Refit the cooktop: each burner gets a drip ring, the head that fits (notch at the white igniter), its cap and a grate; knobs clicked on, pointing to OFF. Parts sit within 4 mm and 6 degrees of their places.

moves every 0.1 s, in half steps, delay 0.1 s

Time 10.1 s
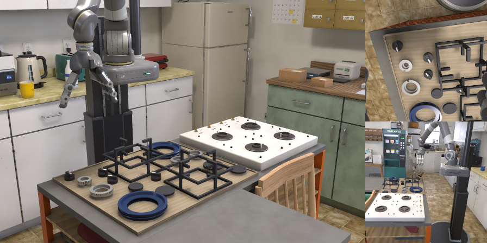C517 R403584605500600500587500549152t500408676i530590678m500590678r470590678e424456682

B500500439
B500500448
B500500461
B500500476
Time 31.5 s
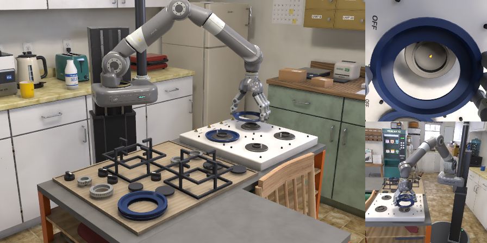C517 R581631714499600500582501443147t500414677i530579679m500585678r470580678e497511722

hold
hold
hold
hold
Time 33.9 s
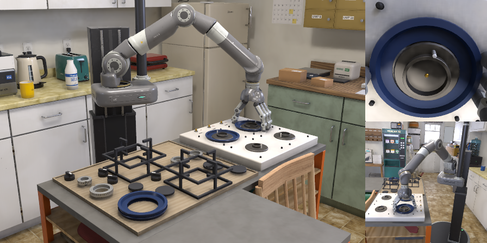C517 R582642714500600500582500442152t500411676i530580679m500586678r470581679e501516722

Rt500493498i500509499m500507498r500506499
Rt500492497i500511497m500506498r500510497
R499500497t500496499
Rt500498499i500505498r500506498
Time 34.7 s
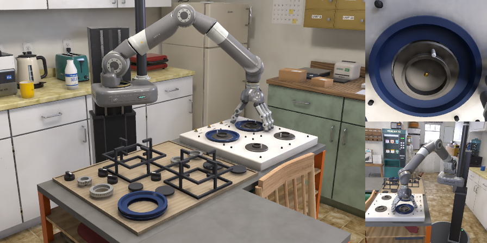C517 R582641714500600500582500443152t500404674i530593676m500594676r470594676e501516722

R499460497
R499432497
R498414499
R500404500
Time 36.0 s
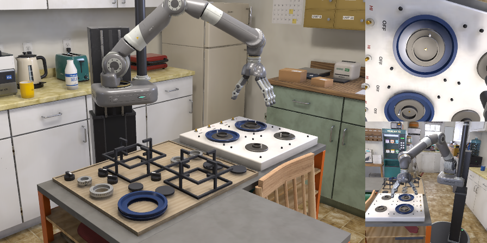C517 R582611714500600500582500443152t500404674i530593676m500594676r470594676e491503722

B500500508
B500500518
B500500528
R500498504 B500500537
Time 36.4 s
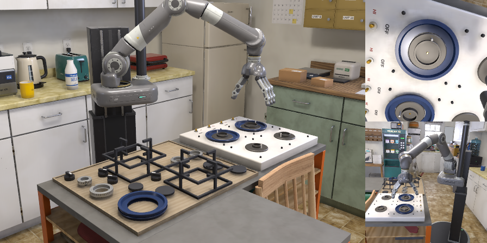C517 R583611720500600500584500446152t500404674i530593676m500594676r470594676e492503726

B500500545
R499500502 B500500552
R499500502 B500500559
B500500566
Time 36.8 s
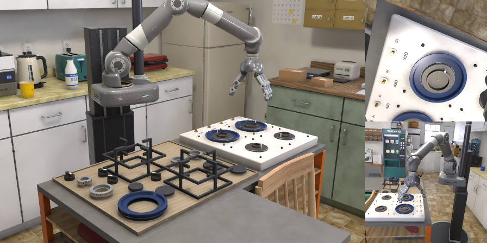C517 R583611744500600500591500458152t500404674i530593676m500594676r470594676e492503738

B500500571
R499500502 B500500574
B500500577
B500500580
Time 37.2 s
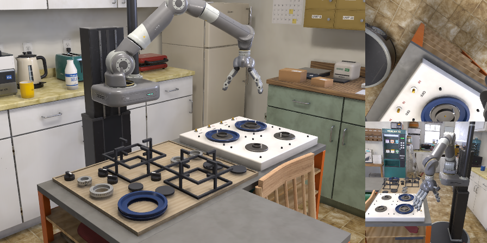C517 R575611786500600500598500482152t500404674i530593676m500594676r470594676e489504755

B500500581
B500500580
B500500578
B500500575
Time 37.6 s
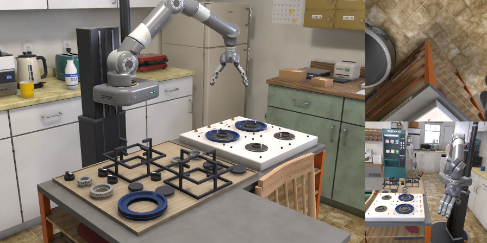C517 R560611819500600500600500504152t500404674i530593676m500594676r470594676e482504773

B500500571
B500500566
B500500561
B500500554
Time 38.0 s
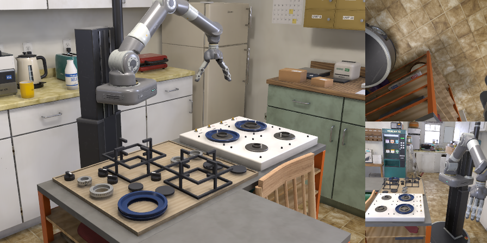C517 R539611848500600500597500525152t500404674i530593676m500594676r470594676e472504785

R501498498 B500500546
B500500538
R502500497 B500500529
B500500520
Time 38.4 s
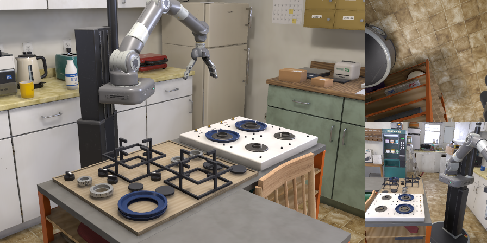C517 R522611864500600500593500538152t500404674i530593676m500594676r470594676e466503792

B500500510
R501498498 B496500503
B484500500
R498498499 B471500500
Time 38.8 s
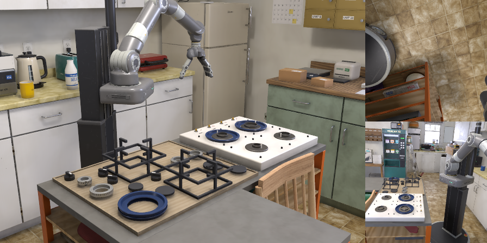C517 R517611866500600500592500540152t500404674i530593676m500594676r470594676e462503793

B467500500
B475500500
hold
hold
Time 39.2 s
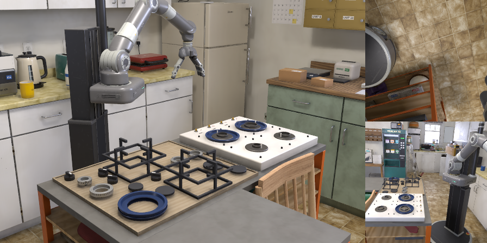C517 R506611869501600500592499540152t500404674i530593676m500594676r470594676e452503795

hold
R497500501
hold
hold
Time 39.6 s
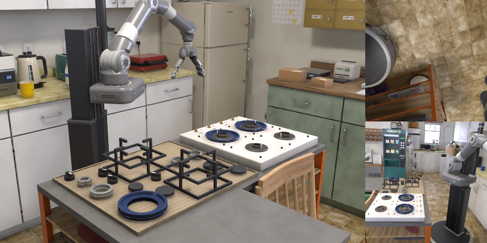C517 R506611869500600500592500540152t500404674i530593676m500594676r470594676e452503795

hold
hold
hold
B500500495
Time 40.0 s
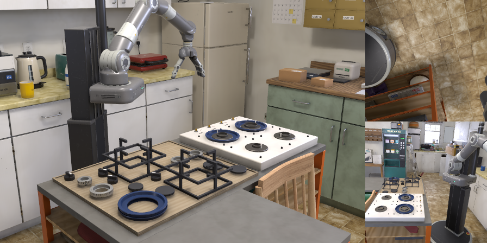C517 R507611868500600500592500540152t500404674i530593676m500594676r470594676e452503795

B500500485
B500500471
R504500498 B500500458
R505500496 B500500447
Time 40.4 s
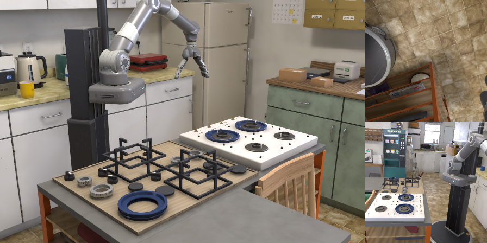C517 R517611860501600500594500533152t500404674i530593676m500594676r470594676e457503791

B500500438
B500500432
B500500428
B500500426
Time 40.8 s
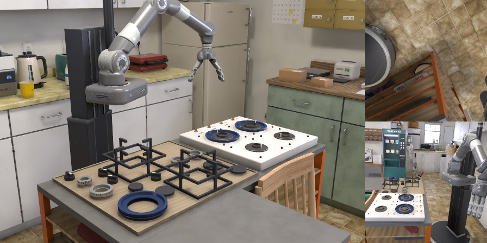C517 R542611830500600500599500510152t500404674i530593676m500594676r470594676e467503779

B500500428
B500500432
B500500439
B500500447
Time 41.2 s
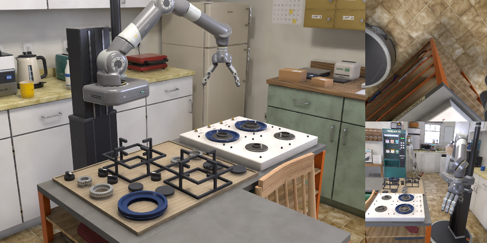C517 R558611800500600500600500490152t500404674i530593676m500594676r470594676e474503764

B500500458
B500500471
B500500485
R497500505 B504500496
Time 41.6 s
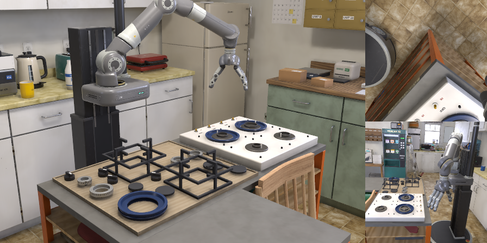C517 R563611788500600500598500483152t500404674i530593676m500594676r470594676e477503757

B514500501
B524500501
B524500500
R502500497 B513500500
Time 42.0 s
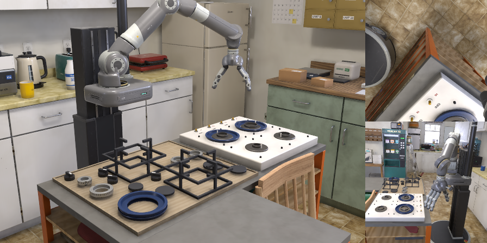C517 R569611782500600500598500482152t500404674i530593676m500594676r470594676e482503752

B503500492
B499500477
B499500459
R504500489 B500500445
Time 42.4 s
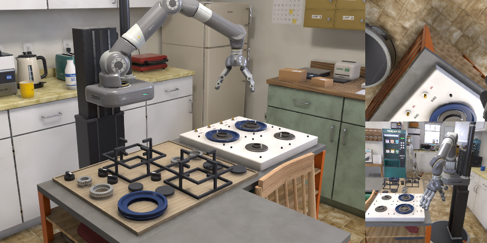C517 R573611768500600500597500474152t500404674i530593676m500594676r470594676e484503747

B500500438
R498498499 B500500438
B500500443
B500500454
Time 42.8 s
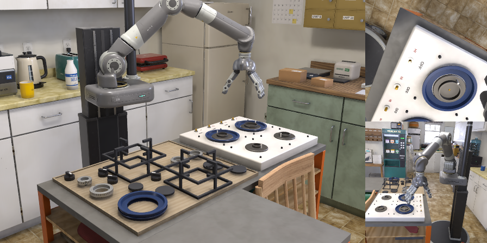C517 R577611741500600500591500459152t500404674i530593676m500594676r470594676e486503732

R499500502 B500500469
B500500487
R500500504
R500500504
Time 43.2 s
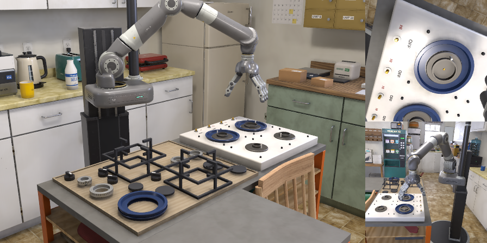C517 R577611731500600500589500454152t500404674i530593676m500594676r470594676e486503728

hold
hold
R495486492500504500500
R489472479500508500500
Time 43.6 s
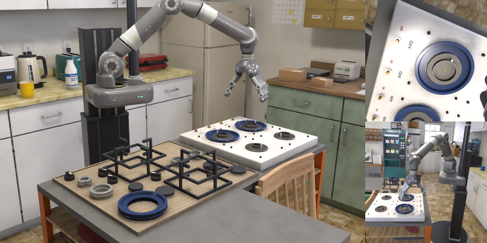C517 R577610731500600500588500453152t500404674i530593676m500594676r470594676e485503728

R476468454500514500500
R462472431500520500500
R455482415500524500500
R452488409500526500500
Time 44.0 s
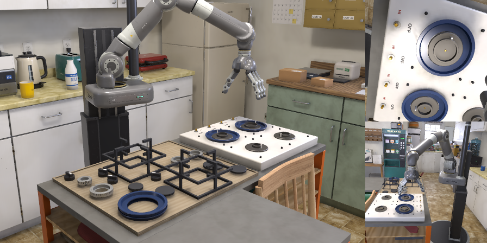C517 R569604718501600500581499441152t500404674i530593676m500594676r470594676e478496723

R451494406500524500500
R450498408501524503500
R448502407501524503500
R451504406500524500500
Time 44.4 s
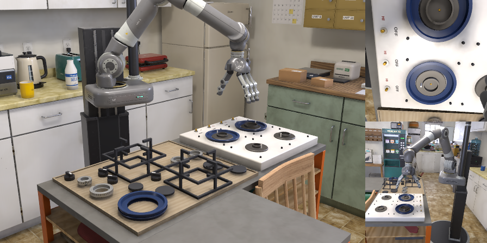C517 R558604697500600500568500427152t500404674i530593676m500594676r470594676e472491717

R451506406500524500500
R450506408499524502500
R450506408499526502500
R451506406500526500500
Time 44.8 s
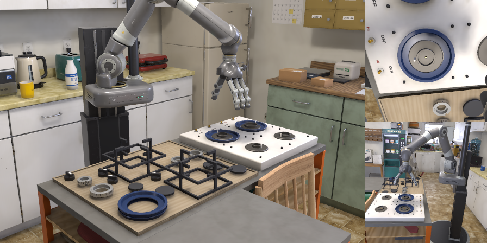C517 R547605677500600500553500415152t500404674i530593676m500594676r470594676e467488710

R450506408500524500500
R451506406499524502500e496500479
R452506409499524502500
R450506408500524500500
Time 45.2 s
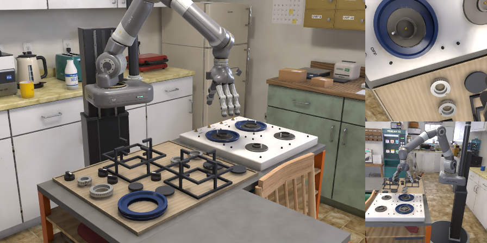C517 R536607656500600500536500407152t500404674i530593676m500594676r470594676e466488705

R451506406498524499500
R451506406497524501500
R452506409499524502500
R450506408500526500500
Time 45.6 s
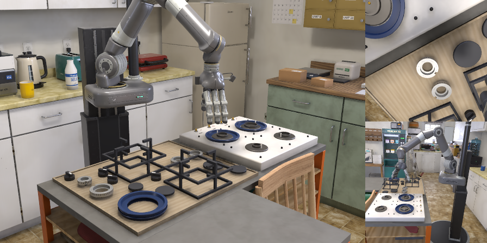C517 R525608636500600500518500402152t500404674i530593676m500594676r470594676e466489697

R449508405500526500500
R451506406500524500500
R452506409498524499500
R452506409498524499500
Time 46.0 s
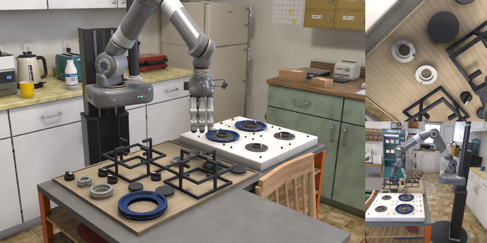C517 R514610615500600500498500400152t500404674i530593676m500594676r470594676e467493688

R450506408500524500500
R449506405500524500500
R451506406498526499500e510530452
R450506408498526499500
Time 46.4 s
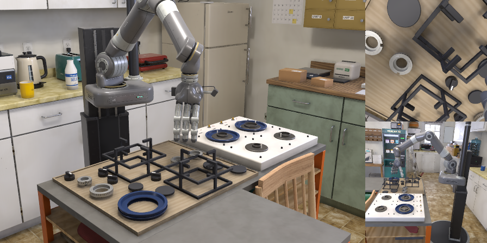C517 R503611594500600501479501402152t500404674i530593676m500594676r470594676e468499676

R450506408497524501500
R450508408497524501500
R450508408500524500500
R450508408500524500500
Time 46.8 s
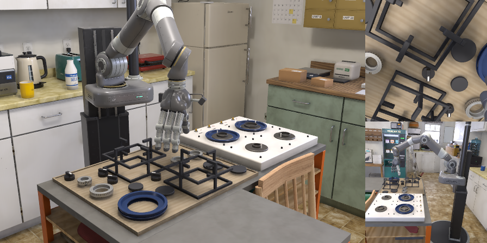C517 R492612574500600501461500408152t500404674i530593676m500594676r470594676e468508663

R451510406498524499500
R452514409498526499500
R452518409498526499500
R452522409498526499500
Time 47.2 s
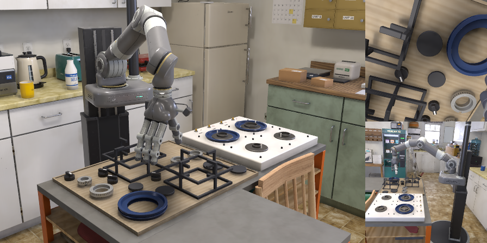C517 R481615554500600501444501417152t500404674i530593676m500594676r470594676e464522647

R452530409498526499500
R453538414498526499500
R463548429498524499500
R471556443497520498500
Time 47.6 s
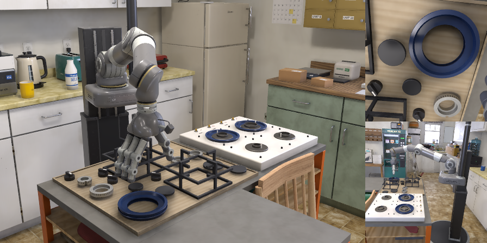C517 R471624536499600501429501430152t500404674i530593676m500594676r470594676e454544632

R482554464497514498500
R492544482498510499500
R500524493
hold
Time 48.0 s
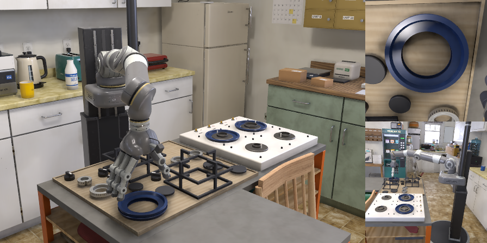C517 R468633531500600501423500436152t500404674i530593676m500594676r470594676e449555627

R501500498
hold
hold
hold
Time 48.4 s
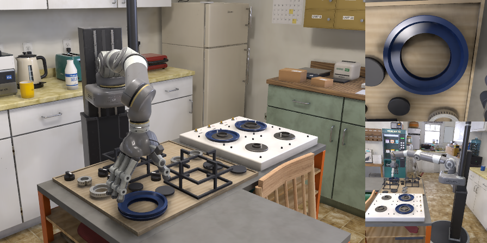C517 R468633530500600500423500436152t500404674i530593676m500594676r470594676e449556627

hold
R501500503
hold
R499498502
hold
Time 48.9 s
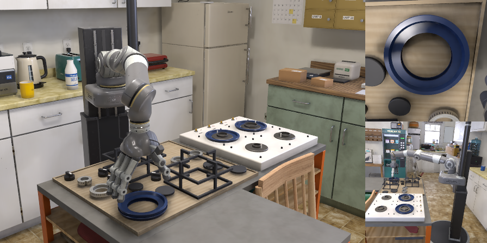C517 R469633531500600500423500436152t500404674i530593676m500594676r470594676e450554627

hold
hold
R500514500
R501532498
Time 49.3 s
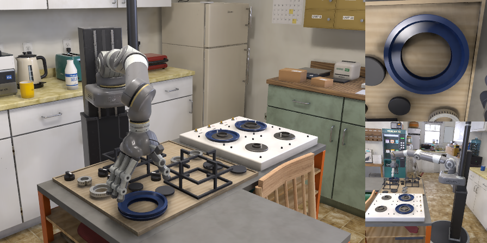C517 R468634531500600500423500436152t500404674i530593676m500594676r470594676e450555627

R501548498
R501554498
R503546499
R502532501
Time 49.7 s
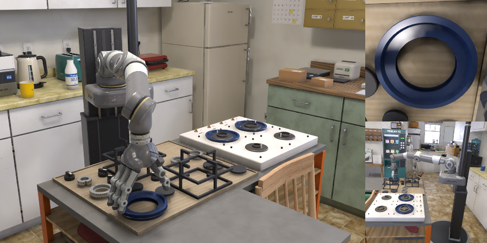C517 R469646531500600501423500436152t500404674i530593676m500594676r470594676e449561626

R500514500
R500504500
hold
hold
Rt500508502i500498502m500498502r500498502
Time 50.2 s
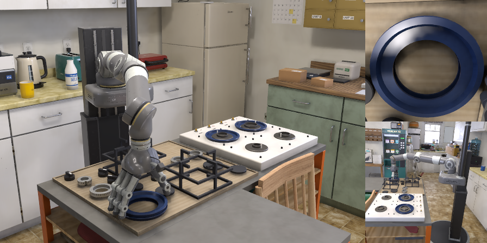C517 R469647531500600500423500436152t500404674i530593676m500594676r470594676e449562626

Rt500516502i500490502m500490502r500490502
Ri500488502m500488502r500488502
Rt500502500i500489500m500489500r500489500
Rt500501502i500501501m500497502r500501501
Rt500513505i500500502m500494504r500500502
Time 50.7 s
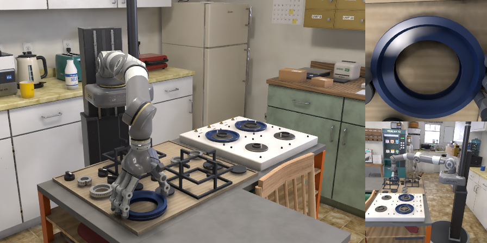C517 R469647531500600500423500436150t500412675i530581678m500586677r470581678e449562626

Rt500525507i500494504m500491505r500493504
Rt500525505i500490503m500488504r500490503
Ri500490502m500483504r500489502
hold
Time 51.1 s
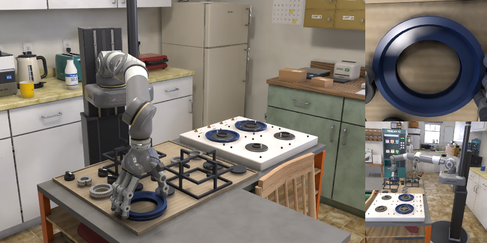C517 R469646531500600500423501436148t500417678i530582680m500588678r470583680e449562626

hold
R500500500499500502500
hold
hold
